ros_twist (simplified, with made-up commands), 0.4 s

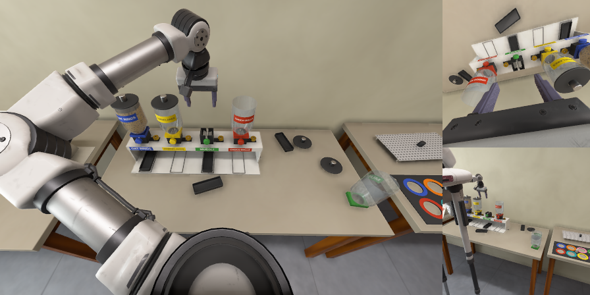R 732 73 409, 26 0 -97, 0 100 0, 74. Base. Head 1 49. Camera 248 2 731, 66 0 -75, 1 -100 0

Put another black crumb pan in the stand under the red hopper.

twist: {linear: {x: 0.000, y: 0.000, z: 0.000}, angular: {x: 0.00, y: 0.00, z: 0.00}}
gripper: {position: 0.074}
cmd_vel: {linear: {x: 0.027, y: -0.107}, angular: {z: 0.001}}
head: {pan: 0.00, tilt: 0.00}
